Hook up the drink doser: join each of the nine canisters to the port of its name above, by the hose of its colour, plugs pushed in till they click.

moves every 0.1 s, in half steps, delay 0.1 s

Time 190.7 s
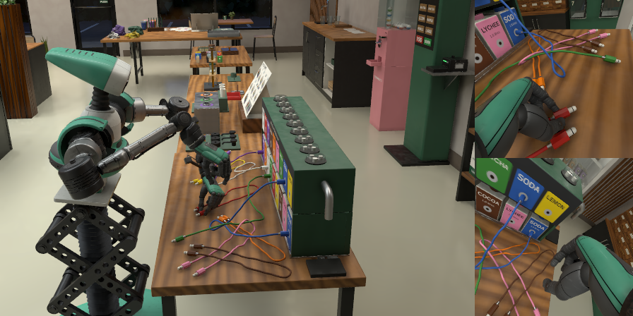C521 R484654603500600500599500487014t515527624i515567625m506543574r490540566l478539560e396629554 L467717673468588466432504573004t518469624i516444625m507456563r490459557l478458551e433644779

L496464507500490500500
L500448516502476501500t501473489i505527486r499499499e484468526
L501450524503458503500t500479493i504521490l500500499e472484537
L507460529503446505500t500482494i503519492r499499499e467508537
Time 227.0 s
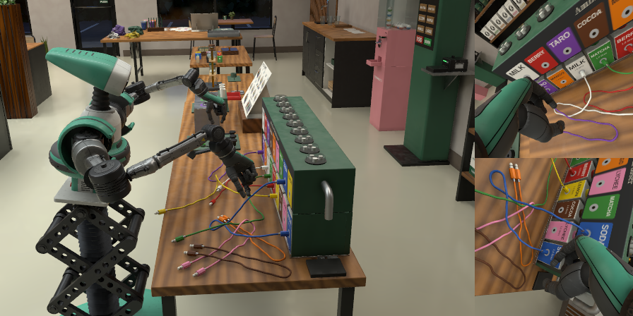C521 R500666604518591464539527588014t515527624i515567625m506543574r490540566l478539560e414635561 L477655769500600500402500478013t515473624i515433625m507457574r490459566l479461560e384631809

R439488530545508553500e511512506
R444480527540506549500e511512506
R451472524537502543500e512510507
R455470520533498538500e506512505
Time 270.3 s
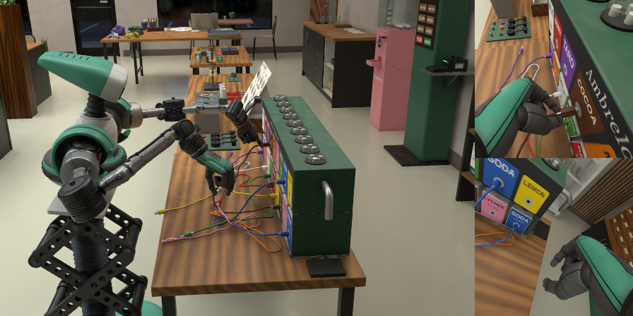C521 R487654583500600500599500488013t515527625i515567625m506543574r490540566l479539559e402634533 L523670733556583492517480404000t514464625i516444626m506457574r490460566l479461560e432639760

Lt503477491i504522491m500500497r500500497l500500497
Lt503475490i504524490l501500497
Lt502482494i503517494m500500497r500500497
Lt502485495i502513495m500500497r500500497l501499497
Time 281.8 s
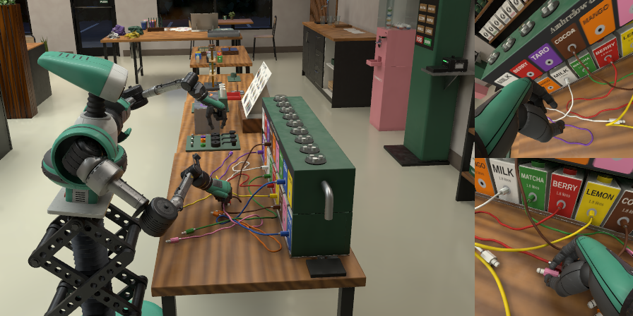C521 R483714695501588547600496505009t516530624i516563625m507544571r490541564l478540558e438676587 L478654748500600500403500476013t515473624i515433626m506456574r490460566l479461560e386631787

R498512496500508500500t500498500i499506501m499500503
R500510497500506500500m499499503l501500501
Ri499503500m500499502r500500501
R500500500
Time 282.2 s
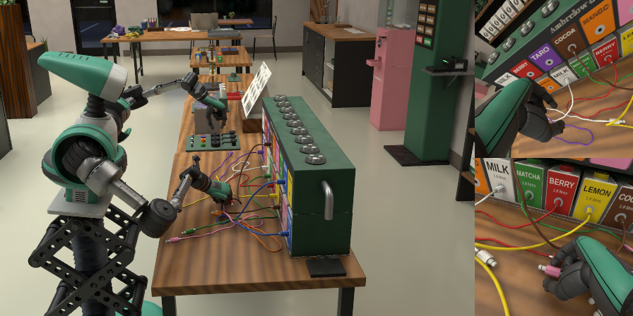C521 R483716694504588547600495501015t515526624i515568626m506544576r490541565l478540559e438678588 L478654748500600500403500476013t515473624i515433626m506456574r490460566l479461560e386631787

Rl500499501
Rt500505500i500495500m500500498
hold
Rt500505500i501494500
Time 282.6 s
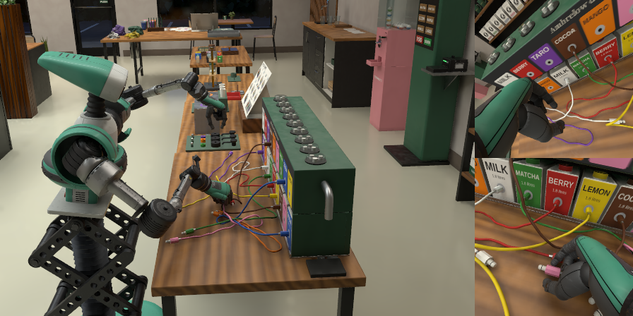C521 R483716694504588547600495501012t515529624i515567626m506543575r490541566l478539560e438678588 L478654748500600500403500476013t515473624i515433626m506456574r490460566l479461560e386631787

Rt500504500i501493500
Rt500504500i501493500
Rt499504500i500493500
Rt500505499i501493498l501500499
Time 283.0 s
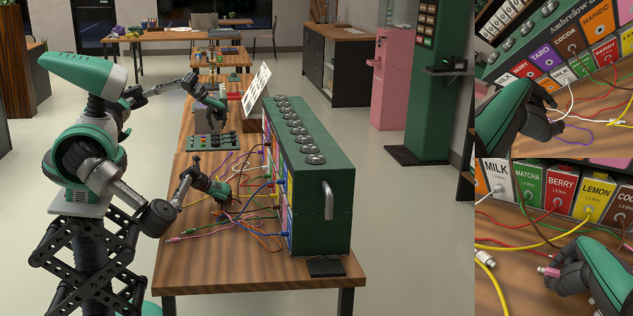C521 R483716694504588547600495501005t515533625i516562626m506543574r490541566l478539560e438677588 L478654748500600500403500476013t515473624i515433626m506456574r490460566l479461560e386631787

Rt501518494i503480493m500500497r500500498l501501498
Rt503529488i506469486r500500497l501500497
Rt504533485i506467483m500500497l501500497
Rm500500497r500500497l501500497
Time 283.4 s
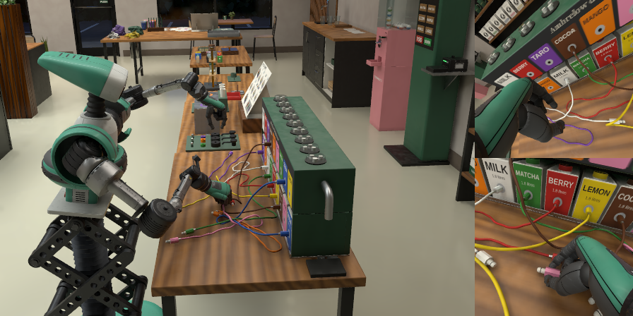C521 R483716694504588547600495501003t515534625i516559626m506544572r490541564l479539558e438677588 L478654748500600500403500476013t515473624i515433626m506456574r490460566l479461560e386631787

Rm500500497r500500497
Ri506468484m500500497l500500498
Rm500500497r500500497l500500498
hold
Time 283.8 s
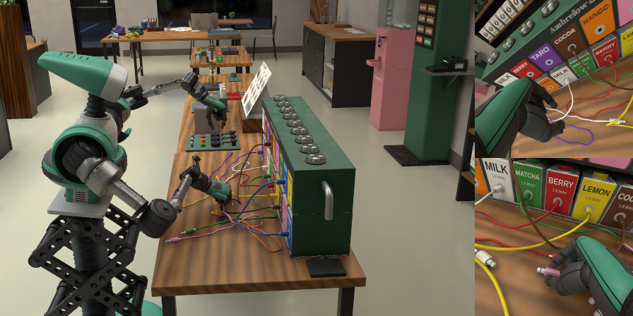C521 R483716694504588547600495501003t515534624i516559626m506544568r490540560l479539554e438678588 L478654748500600500403500476013t515473624i515433626m506456574r490460566l479461560e386631787

Rm500500497r500501497l500501498
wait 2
Rm500500497r500501498l500501498
R500490500
R500468500500506503500
R501442496501516508500
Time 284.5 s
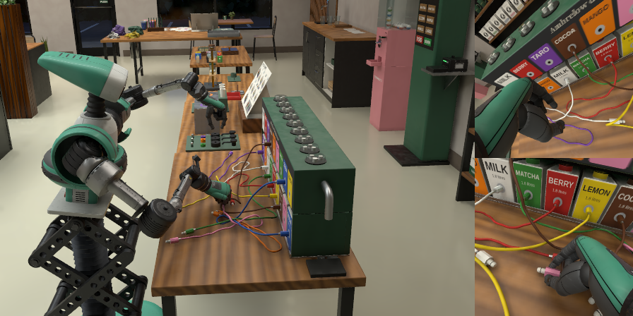C521 R483715694504588547600496500003t515534624i516559626m506545564r490542557l478541551e438677588 L478654748500600500403500476013t515473624i515433626m506456574r490460566l479461560e386631787

R502426491503532518500m500501499r499501499l500501500e518482522
R507420485505546525500e520482532
R510422485508552528500e518486541
R514428483510554529500e514490543
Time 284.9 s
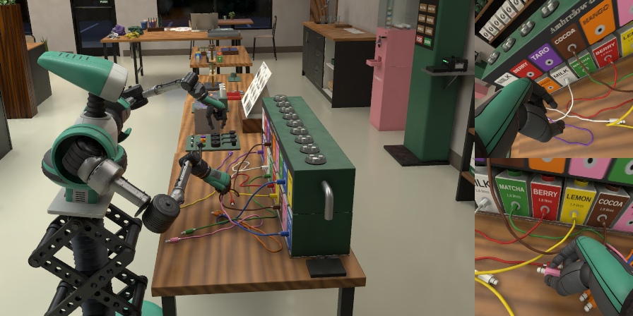C521 R484700692504587549597509477003t515534624i516559626m506546563r490543556l478542551e441674594 L478654748500600500403500476013t515473624i515433626m506456574r490460566l479461560e386631787

R518436481513556529500e512488541
R522442479517556527500e520472529
R528450479519556524500e528454513
R532452480521556522500e533440504
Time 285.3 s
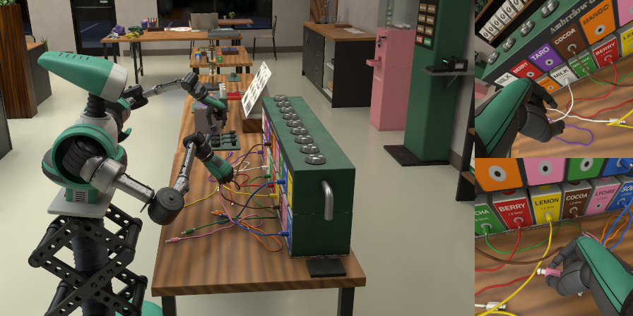C521 R488688688508583555578529445003t513535624i516559626m506546563r489543556l478542551e445669599 L478654748500600500403500476013t515473624i515433626m506456574r490460566l479461560e386631787

R538454479522556521500e531436500
R542452480523556519500e527436496
R547452481526554516500e519452503
R550452484528554513500e509472510
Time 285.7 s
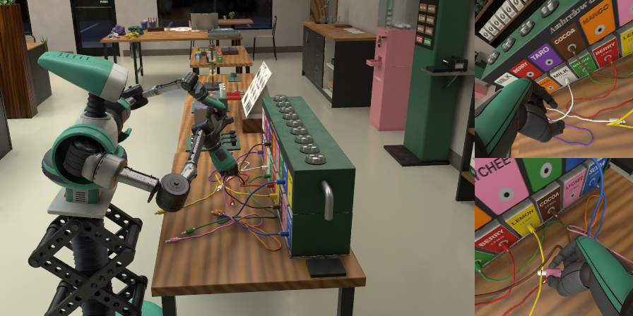C521 R497678685520576562547548426003t510535624i516559626m506546563r489543556l478542551e450657599 L478654748500600500403500476013t515473624i515433626m506456574r490460566l479461560e386631787

R556458486528554510500e505488519
R563464487528554507500e504490524
R573476490526550506500e504492527
R578484494522540502500e505488528
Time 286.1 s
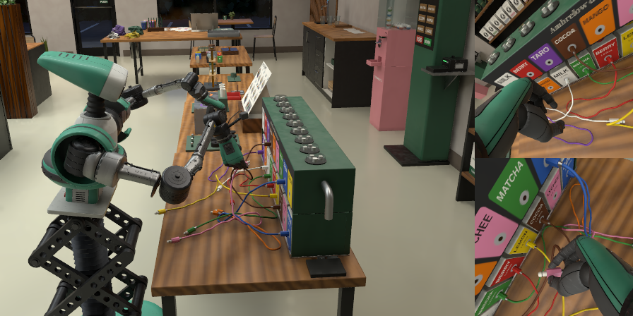C521 R509670682540565565514565426002t508536624i516559626m506546563r489543556l478542551e451655603 L478654748500600500403500476013t515473624i515433626m506456574r490460566l479461560e386631787

R575492500513522500500e506482531
R560496503e505478525
R533498504
hold
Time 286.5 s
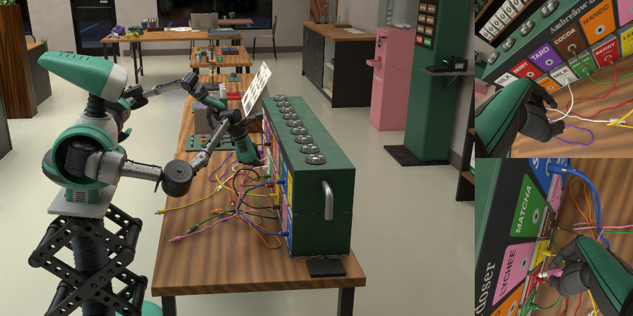C521 R524669682548560563504571430002t508536623i516559626m506546563r489543556l478542551e452651608 L478654748500600500403500476013t515473624i515433626m506456574r490460566l479461560e386631787

hold
hold
hold
hold
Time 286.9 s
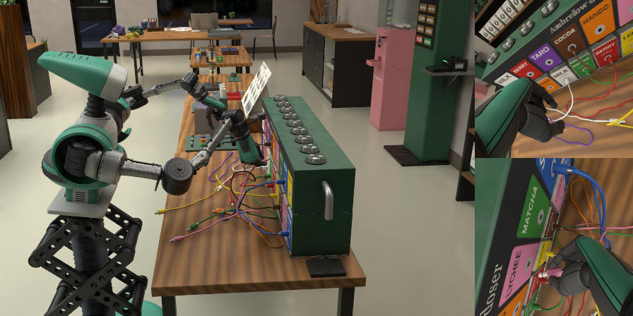C521 R524668682548560564504571430002t508536623i516559626m506546563r489543556l478542551e452651608 L478654748500600500403500476013t515473624i515433626m506456574r490460566l479461560e386631787

hold
R485484496488502498500
R470474493477502496500
R456488490463502495500
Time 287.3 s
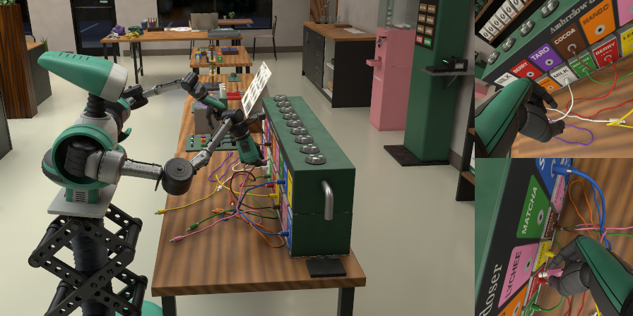C521 R522667681549563560504567426002t508536623i516559626m506546563r489543556l478542551e453650608 L478654748499600500403500476013t515473624i515433626m506456574r490460566l479461560e386631787

R450520485454502496500
R450556485447502495500
R454582483450502495500
R460598485454502496500e492524516
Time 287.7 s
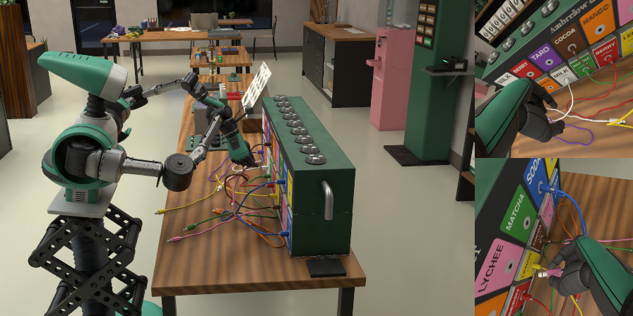C521 R513673678552577538506541409002t508536623i516559626m506546563r489543556l478542551e452651611 L478654748500600500403500476013t515473624i515433626m506456574r490460566l479461560e386631787

R467600486460502495500e492526516
R473602488464502496500e489530522
R475606490467502496500e484536526
R481602492471502497500e481534529
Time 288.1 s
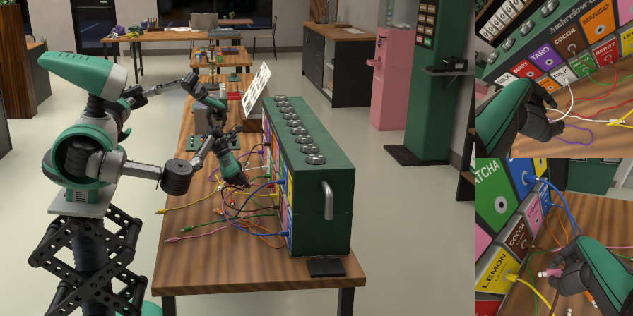C521 R507694674555582515505515401002t509535624i516559626m506546563r489543556l478542551e450657615 L478654748500600500403500476013t515473624i515433626m506456574r490460566l479461560e386631787

R484596494474500497500e480534530
R489584494480500499500e481532529
R493566496487500500500e485524524
R497538497493502505500
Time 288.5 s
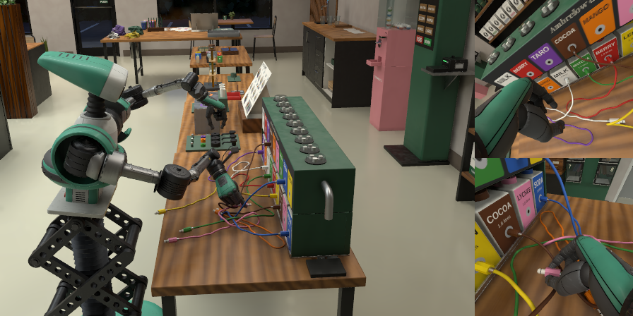C521 R504712672556583501505498400003t515534625i516559626m506546563r489543556l478542551e446663621 L478654748500600500403500476013t515473624i515433626m506456574r490460566l479461560e386631787

R500516497498500512500
R501500498500500516500
R501498498500500516500
R500498500500500510500
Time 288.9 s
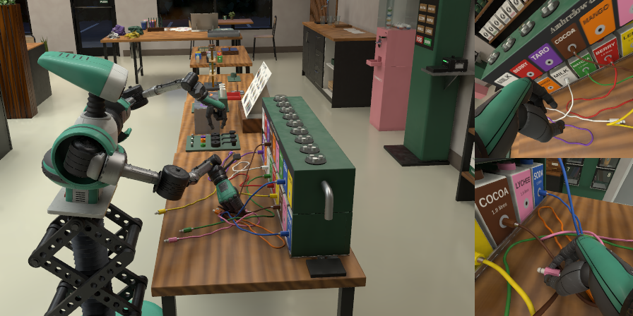C521 R504716672550587499505496400003t516534625i516559626m506546563r489543556l478542551e446662623 L478654748500600500403500476013t515473624i515433626m506456574r490460566l479461560e386631787

R501500498
hold
hold
hold
R498500499500502500500t501524490i504476489m500499502r500499502l500499501
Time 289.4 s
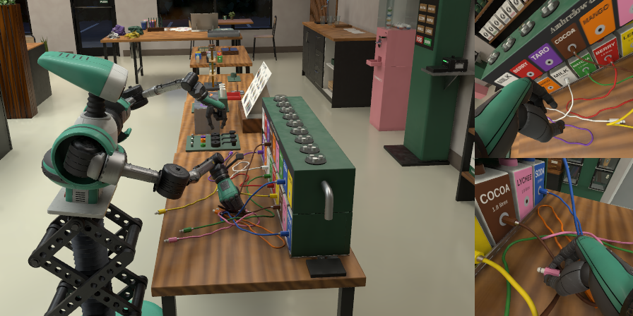C521 R504716672547588499505496400003t516534625i516559626m506546563r489543556l478542551e446662623 L478654748500600500403500476013t515473624i515433626m506456574r490460566l479461560e386631787

Rt500507497i501494497m500498506r501498507l501498505
Rt499495499i499506499m500498509r501498506
R491502498500498500500t499494500i498509500m500500506l501499504
R484506497t499493500i498509500m500501504r500500502l500499503
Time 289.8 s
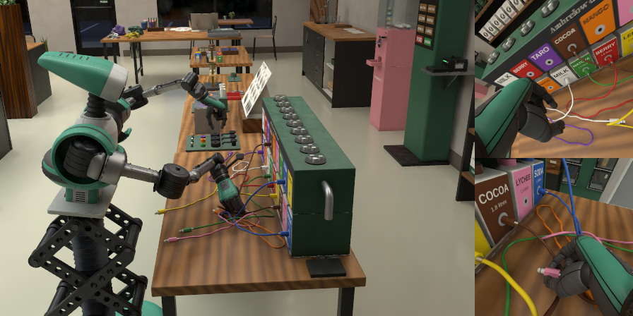C521 R503716672547588498504496400008t515530624i516563625m506543571r490540562l479540555e446662623 L478654748500600500403500476013t515473624i515433626m506456574r490460566l479461560e386631787

Ri498507500m500500502r500500502l500499504
Rt499498500m500500502l500499504
R497502500r500500502l500500505
Rt499504500i500497500m500500501r500500502l500500502
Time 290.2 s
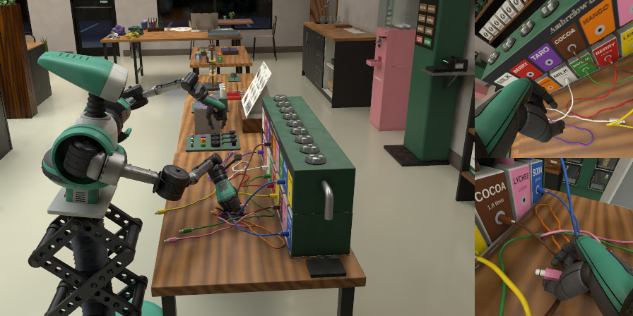C521 R502716672547588499505496400015t517527624i515570625m506544573r490540564l479538559e446663622 L478654748500600500403500476013t515473624i515433626m506456574r490460566l479461560e386631787

Ri500496500
Rt498499500l500501499
Ri500496500
Rt498498500i500496500
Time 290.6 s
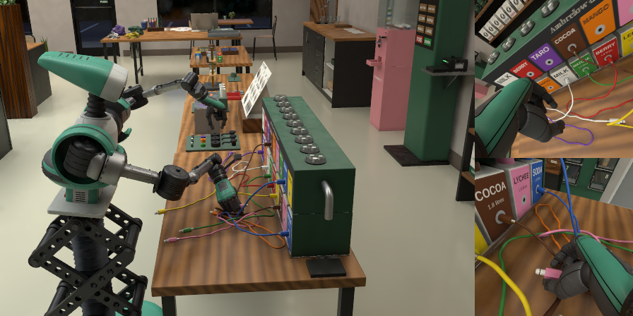C521 R502716672547588499505496400012t517528624i515565625m506544574r491540565l479539559e446663623 L478654748500600500403500476013t515473624i515433626m506456574r490460566l479461560e386631787

Ri500496500
Ri500496500
Ri500496500
Ri500496500
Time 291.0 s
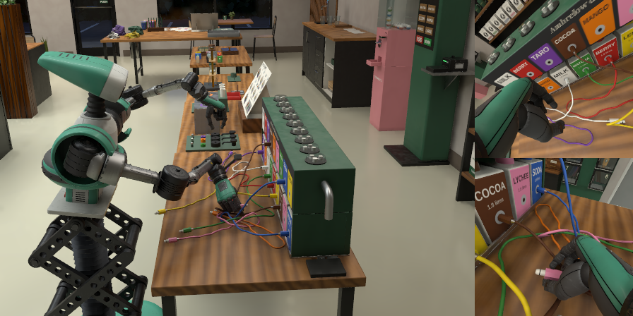C521 R502716672547588499505496400010t517528624i516561625m506544574r491540565l479539559e446663623 L478654748500600500403500476013t515473624i515433626m506456574r490460566l479461560e386631787

Ri500495500
Ri500495500
Ri500495500
Ri500495500
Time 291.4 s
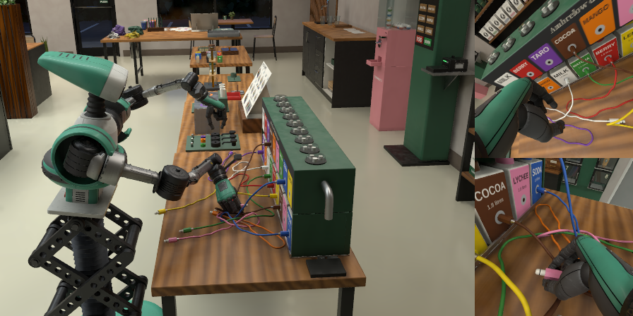C521 R502716672547588498505496400007t517528624i516555626m506544574r491540565l479539559e446663623 L478654748500600500403500476013t515473624i515433626m506456574r490460566l479461560e386631787

Ri501495499
Ri501494499
Ri501495498
Ri500497499
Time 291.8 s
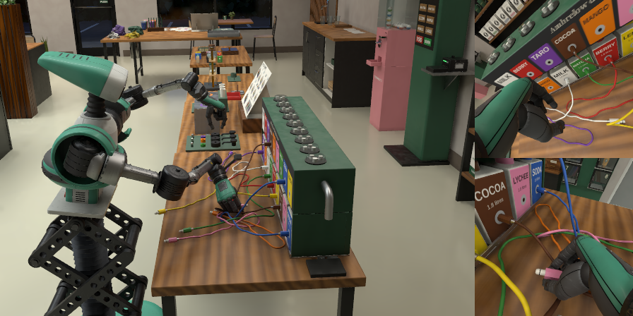C521 R502716672547588498505496400003t517528624i517548624m506544574r491540565l479539559e446663623 L478654748500600500403500476013t515473624i515433626m506456574r490460566l479461560e386631787

Rt498502500i499501500
Rt499513497i501492497m500500499r500500499l500500499
Rt501524492i504481490m500500497r500500497l500500497
Rt502531488i506474485
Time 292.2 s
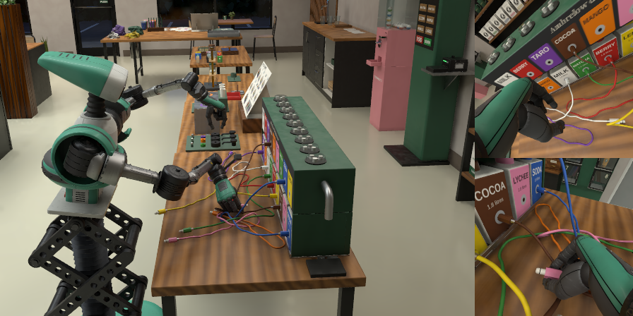C521 R501716672547588499505496400000t517532623i518545623m506544573r491540564l479539558e446663623 L478654748500600500403500476013t515473624i515433626m506456574r490460566l479461560e386631787

Ri505477486m500500497r499500497l500500497
Rm500500497r499500497l500501498
Rm500500497l500501498
Ri505477487m500500497r500500497l500501498
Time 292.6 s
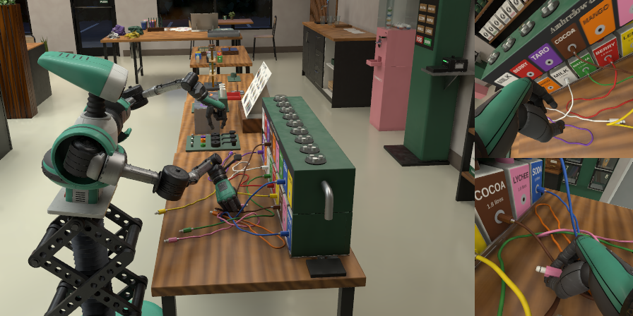C521 R502717672547588499505496400000t516534623i518544623m506544568r490540560l479540554e446663623 L478654748500600500403500476013t515473624i515433626m506456574r490460566l479461560e386631787

Rt502527489m500500497r500501497l500501498
Ri505476486m500500497l500501498
Rt503530488i506474484m500500497r500501498l500501498
Rm500500497r500501498l500501498
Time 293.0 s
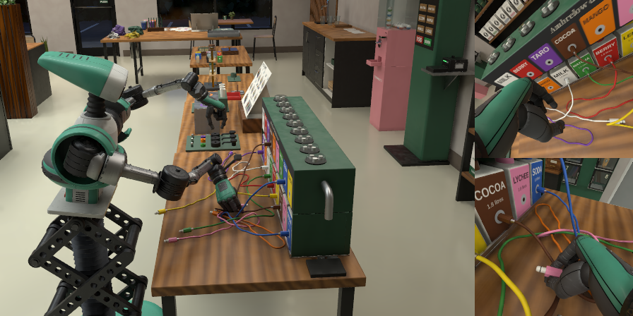C521 R502716672547588499505496400000t516534623i518544623m506544565r490541558l478541552e446663623 L478654748500600500403500476013t515473624i515433626m506456574r490460566l479461560e386631787

hold
Rr500501499
Rm500501499r500502499
hold
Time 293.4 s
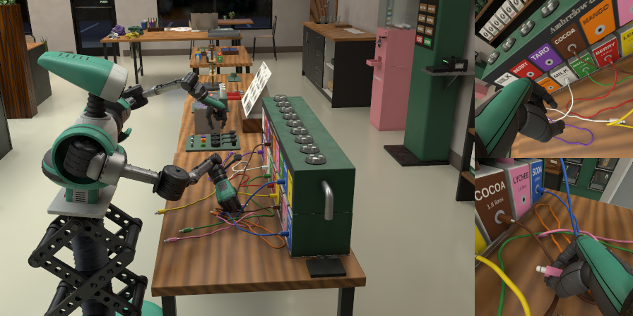C521 R502716672547588499505496400000t516534623i518544623m506545563r490543556l478542551e446663622 L478654748500600500403500476013t515473624i515433626m506456574r490460566l479461560e386631787

hold
Rt502523492i504483490m500499502r500499502l500499501
Rt500507498i500503499m500498507r500496504l501498505
R500500497500502500500t499495501i497519502m500500508r500498508
Rt499491501i497522502m500499509r500499505l501498507
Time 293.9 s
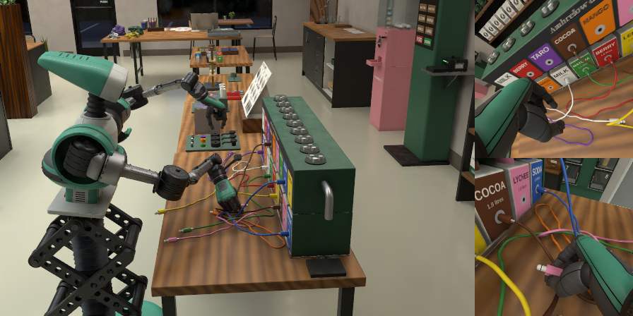C521 R502716672547588498504496400000t516535623i517554624m506544569r490540561l479540555e446663623 L478654748500600500403500476013t515473624i515433626m506456574r490460566l479461560e386631787

R496498499t499490502i498520502m500498505r500500503l500499506
R492496501t499491501i499513500m500499505r500500502l500499506
R490496500t498494501i499508500r500500502
R488496498t499496500m500501501r500500502
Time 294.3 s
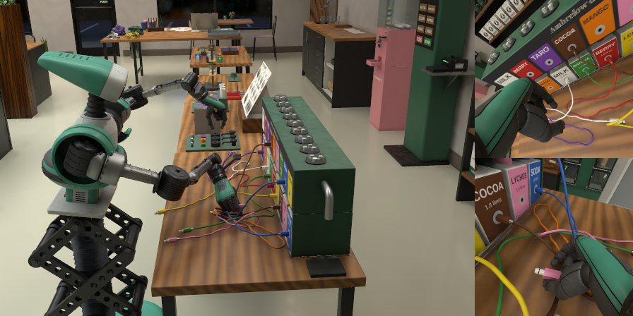C521 R500716672547588498504496400017t515525625i515570625m507543575r490540564l479538561e446663622 L478654748500600500403500476013t515473624i515433626m506456574r490460566l479461560e386631787

Rt500503500i500504500r500500502
Rt501515497i501491498m500500498r499500500l500500498
Rt503526493i503479495m500500497r500500497
Rt504533487i504470490m500500497l501500497
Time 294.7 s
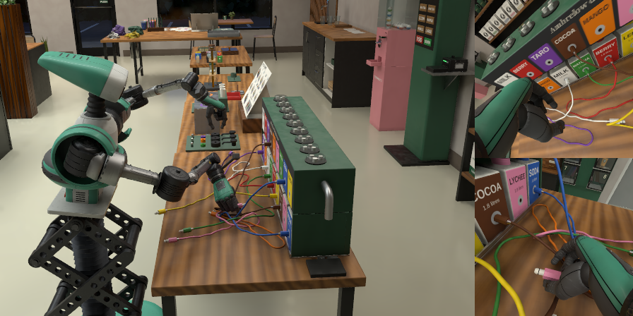C521 R499716672547588498504496400000t516539622i517558622m507544572r490540564l479538559e446664622 L478654748500600500403500476013t515473624i515433626m506456574r490460566l479461560e386631787

Rt503524490i503479492m500500497r500500497l501500497
Rt498484504i497513505m500500502r500500502l500501501
Rr500500502
Rl499500502
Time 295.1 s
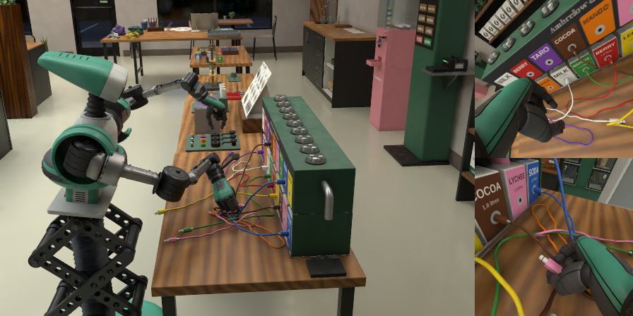C521 R499716672547588498504496400004t516534623i516561625m507544573r490540564l479539559e446664622 L478654748500600500403500476013t515473624i515433626m506456574r490460566l479461560e386631787

Rt499491501i498506501m500500502r500500502l500500501
Ri499503500l500500501
Rt500497500i499503500
hold
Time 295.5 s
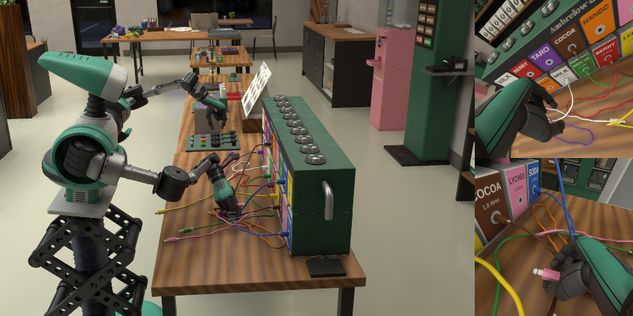C521 R499716672547588498504496400016t515525624i515566625m507544575r490540566l479539560e446664622 L478654748500600500403500476013t515473624i515433626m506456574r490460566l479461560e386631787

hold
Rt501501500
R497498503i500501500
R495494512t501502500e503488513
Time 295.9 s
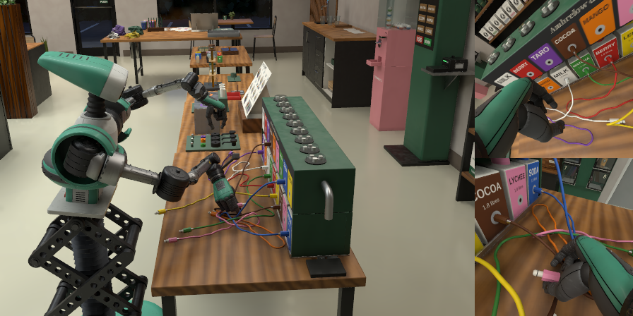C521 R499715672547588498504496400016t515525624i515567626m507544575r490540566l479539560e446664622 L478654748500600500403500476013t515473624i515433626m506456574r490460566l479461560e386631787

R493488521t500502500e503478518
R492482519e507472516
R490482512t500502500l500500499e509472508
R492486504i500499500e510476500
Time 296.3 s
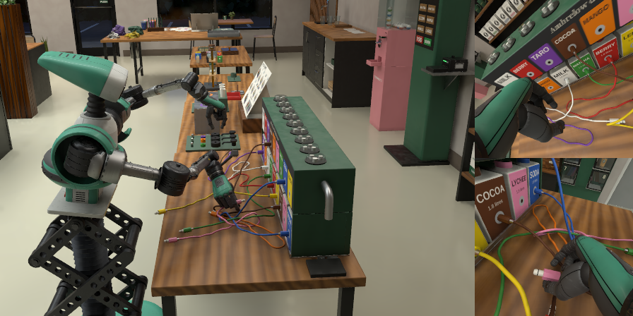C521 R498713675547588498504495400015t515526624i515568626m507544575r490540566l479539560e447659625 L478654748500600500403500476013t515473624i515433626m506456574r490460566l479461560e386631787

R494490501e507484498
hold
R498498499
hold
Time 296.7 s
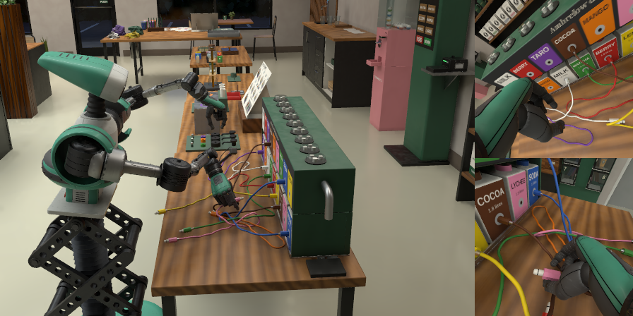C521 R497711675547588498504496400014t515527624i515567626m507544575r490540566l479539559e448657624 L478654748500600500403500476013t515473624i515433626m506456574r490460566l479461560e386631787

hold
R495494506500492500500t500499500i500501500
R491488514500482500500t500496500i500503500
R489484517498476499500t500495500
R489484517498474499500
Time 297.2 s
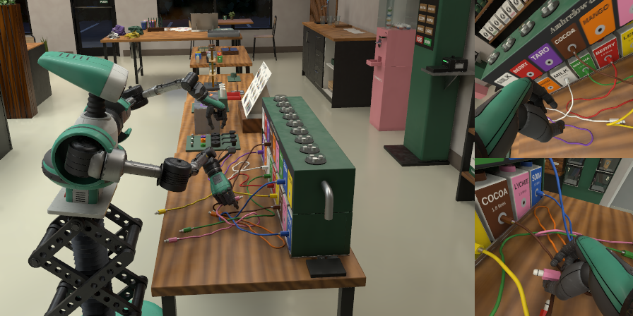C521 R496710677547588502512496401016t515525624i515568626m507544575r490540566l479539559e449656623 L478654748500600500403500476013t515473624i515433626m506456574r490460566l479461560e386631787

R489484517500476500500t500497500e501506483
R489486517500478500500r499500500e500508487
R494492511
hold
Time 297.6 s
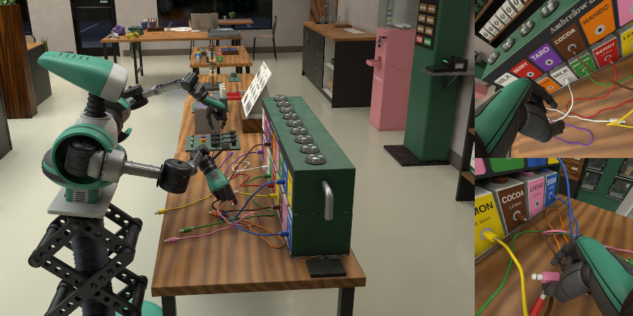C521 R494707681546588509528495404020t515522624i515570626m507544575r490540566l479539559e449656620 L478654748500600500403500476013t515473624i515433626m506456574r490460566l479461560e386631787

R499498502t500501500
hold
hold
hold
